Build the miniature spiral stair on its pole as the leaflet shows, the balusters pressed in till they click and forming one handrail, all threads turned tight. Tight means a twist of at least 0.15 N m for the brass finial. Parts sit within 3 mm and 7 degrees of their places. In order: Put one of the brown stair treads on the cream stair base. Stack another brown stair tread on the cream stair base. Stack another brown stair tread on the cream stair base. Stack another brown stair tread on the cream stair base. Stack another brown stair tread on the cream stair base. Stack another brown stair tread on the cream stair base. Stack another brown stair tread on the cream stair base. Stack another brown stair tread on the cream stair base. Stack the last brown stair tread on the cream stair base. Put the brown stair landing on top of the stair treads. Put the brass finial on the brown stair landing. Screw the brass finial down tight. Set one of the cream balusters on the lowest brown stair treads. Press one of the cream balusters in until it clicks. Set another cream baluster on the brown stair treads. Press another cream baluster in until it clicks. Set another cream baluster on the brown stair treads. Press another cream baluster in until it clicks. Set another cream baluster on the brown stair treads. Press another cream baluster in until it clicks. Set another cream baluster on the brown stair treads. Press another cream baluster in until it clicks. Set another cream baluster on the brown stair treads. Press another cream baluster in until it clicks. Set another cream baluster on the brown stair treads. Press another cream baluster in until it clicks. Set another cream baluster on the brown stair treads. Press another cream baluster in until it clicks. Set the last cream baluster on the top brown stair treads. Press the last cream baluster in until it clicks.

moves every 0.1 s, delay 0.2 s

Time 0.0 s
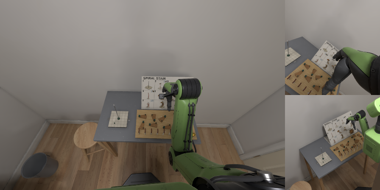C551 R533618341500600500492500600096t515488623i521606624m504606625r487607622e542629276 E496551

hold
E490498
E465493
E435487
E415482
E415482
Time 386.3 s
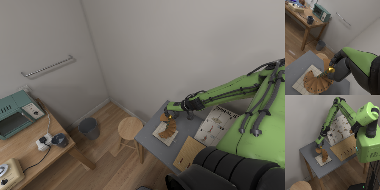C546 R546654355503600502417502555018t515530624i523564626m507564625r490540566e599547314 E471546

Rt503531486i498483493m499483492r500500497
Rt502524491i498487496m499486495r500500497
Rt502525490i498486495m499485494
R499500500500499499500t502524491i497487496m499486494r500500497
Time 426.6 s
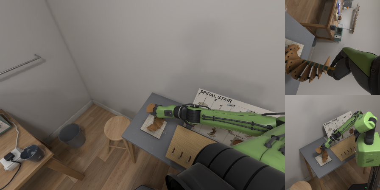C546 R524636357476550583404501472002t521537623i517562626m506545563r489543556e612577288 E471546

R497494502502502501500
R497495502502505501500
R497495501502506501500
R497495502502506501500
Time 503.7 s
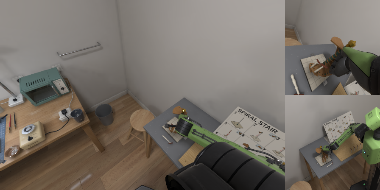C546 R563665343515599501535494594000t515543624i516553625m507544564r490542558e602607269 E471546

Rt500498499i500501499m500500502r500499503
Rt500491500i499507500m500499507r500498507
Rt500489501i499509501m500499505r500498507
Rt500491501r500499506
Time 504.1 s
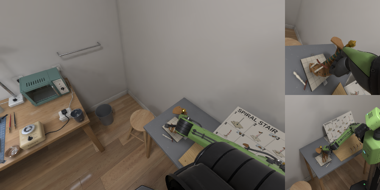C546 R563665343515599501535494594000t515541624i516554625m507544566r490541559e602607270 E471546

Rm500500502
Rm500500502
hold
Rm500500502
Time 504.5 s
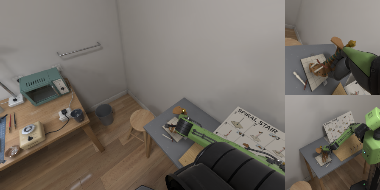C546 R563665343515599501535494594006t515532624i516563626m507544572r490540566e602607270 E471546

hold
Rm500500502
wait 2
Ri499502500
Rt500490502i499513502
Rt500475502i499529501
Rt500463500i499538498
Rt501466497i501531496
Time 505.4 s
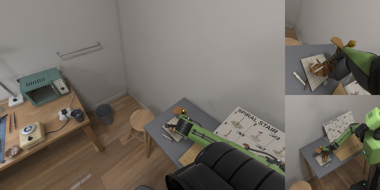C546 R563665343515599501535494594015t515527626i515570627m507544574r490540566e602607270 E471546

Ri501517496
R499500501t500490497i501513496
Ri501514496
Ri501514495
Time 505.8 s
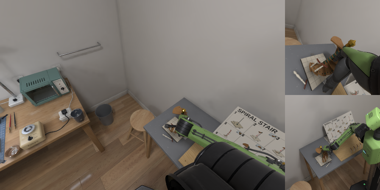C546 R563666343515599501535494594066t515489623i515597626m507544574r490540566e602607270 E471546

Ri502514495
Ri502516494
Ri502517494
Ri502518493
Ri502519492
Ri502520492
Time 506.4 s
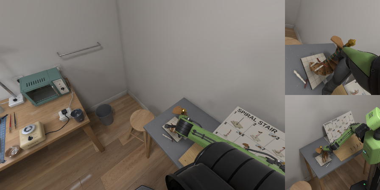C546 R563666343515599500535495593069t515488623i515600626m507544574r490540566e602607270 E471546

Ri502521491
hold
Ri502522490
Ri503523490
Ri503524489
Ri503524489
Ri503525488
Ri503525488
Ri503525487
Ri503525487
Ri503526486
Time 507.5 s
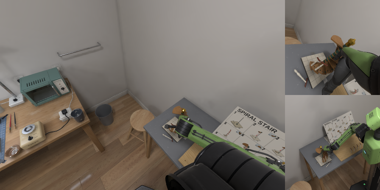C546 R563666342515599500535495593071t515488623i515603625m507544574r490540566e602607270 E471546

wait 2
Ri503526486
hold
Rt500509502i501513495
R499497505t500516501i500493500
R498495501t500516498i500488500
R497493492500499500500t500512494i500487497
R497491482t500511488i500487489
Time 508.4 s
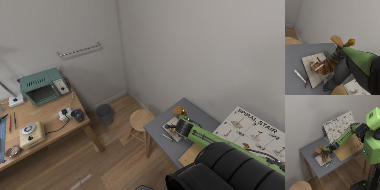C546 R562665341515599500535495593053t515502624i515596625m507544574r490540566e602606269 E471546

R497489475499500501500t501511485i501486483
R497489474t501512488i501489486
R498491478t502513493i502490493
R498494485499500500500i501490499
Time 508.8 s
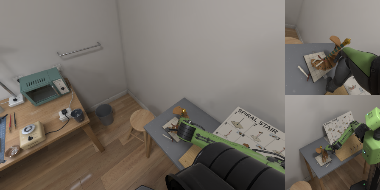C546 R561661333514599500535496594030t516516609i516577609m507544574r490540566e607601268 E471546

R498497491499500500500t501510499i501490500
Rt500500499i500499499m500500499r500500499
Rt499495500i500498500m499500500
Rt500499500i500496500
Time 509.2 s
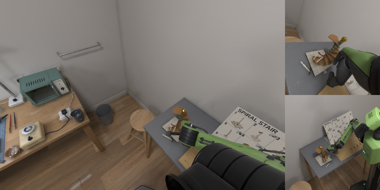C546 R561659328513599499535497594015t517526606i517568608m507544574r490540566e609598267 E471546

Ri500495500
Rt501504500r500500501 B500500503
Rt500504500i500498500 B500500515
Rt500504500i500499500 B500500533
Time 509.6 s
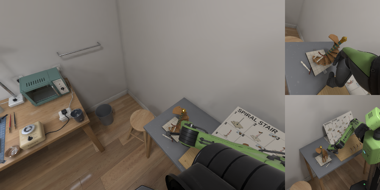C546 R561659328513599498535497594013t517526606i517565608m506543574r490540566e609598267 E471546

R498500501t500504500 B500500550
Rt500501500i500497499m500500499r500500499 B500500560
Ri500499500m501500500 B500500562
Rt500500499i500498499 B500500557
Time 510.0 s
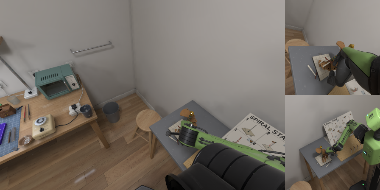C546 R560659328513599498535497594009t517530606i518564608m506543574r490540566e608599267 E471546

Rt500501500i500501500m500500501 B500500544
Rr500500501 B500500526
Ri500501500
R501500499
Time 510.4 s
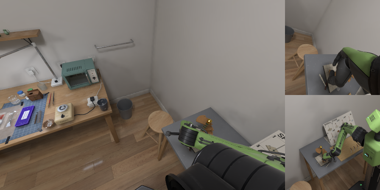C546 R561659328513599498535497594008t517530606i518563608m506543574r490540566e608599267 E471546

hold
hold
hold
R514507503496496492500
